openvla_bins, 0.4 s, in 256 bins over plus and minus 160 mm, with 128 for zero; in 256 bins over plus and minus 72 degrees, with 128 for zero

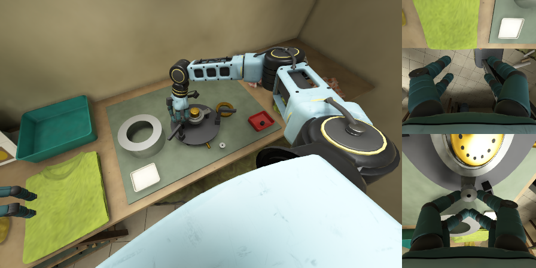R -106 -68 663, -18 66 73, 54 69 -49, 22, tips 18 -19 130, 19 19 131, -19 5 126, -19 -6 126. L -408 169 306, 2 50 87, 89 -41 22, 62, tips 19 39 131, 19 -39 131, -19 -39 131, -19 39 131. Base. Head -34 59. Camera 663, 0 -51 -86

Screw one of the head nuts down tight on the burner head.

127 119 134 130 175 195 15 128 127 129 128 129 130 128 130 131 128 126 131 128 128 128 128 128 128 142 128 128 128 128 128 128 128 128 128 128 128 128 128 128 128 128 128
